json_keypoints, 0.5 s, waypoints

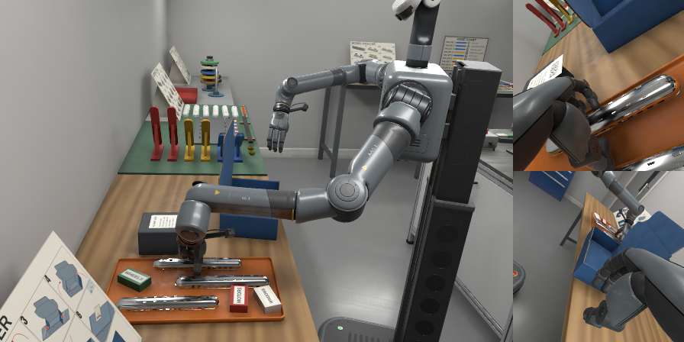R 471 -214 153, 0 14 -99, -3 99 14, 35, tips 17 21 124, 26 72 125, 6 72 124, -15 72 121. L 551 431 12, 0 -1 -100, -47 88 -1, 28, tips 17 -16 108, 27 -77 109, 6 -44 75, -13 -40 67. Base. Camera 173 1364 693, 22 -90 -37, -97 -26 5
{"right": {"points": [471.1, -231.4, 272.2, 472.2, -241.1, 149.6, 470.4, -187.2, 157.4], "thumb": [17.3, 21.0, 123.7], "index": [25.8, 71.8, 124.9], "middle": [5.6, 72.1, 124.4], "ring": [-14.8, 71.8, 120.7]}, "left": {"points": [551.5, 432.5, 131.8, 539.9, 452.2, 11.6, 562.3, 409.8, 12.0], "thumb": [17.4, -15.7, 107.8], "index": [26.7, -76.6, 108.9], "middle": [5.6, -43.8, 74.7], "ring": [-13.1, -40.3, 66.7]}, "base": [0.0, 0.0, 0.000]}

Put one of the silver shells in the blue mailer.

{"right": {"points": [470.9, -231.3, 272.2, 472.0, -241.2, 149.6, 470.4, -187.2, 157.3], "thumb": [17.3, 21.1, 123.7], "index": [26.1, 72.5, 124.9], "ring": [-14.8, 72.3, 120.8]}, "left": {"points": [544.4, 451.1, 128.4, 532.9, 471.5, 8.2, 555.4, 428.8, 8.6], "thumb": [17.1, -15.2, 107.6], "index": [26.4, -76.9, 109.0], "middle": [5.6, -43.8, 74.0], "ring": [-13.1, -40.3, 66.8]}}
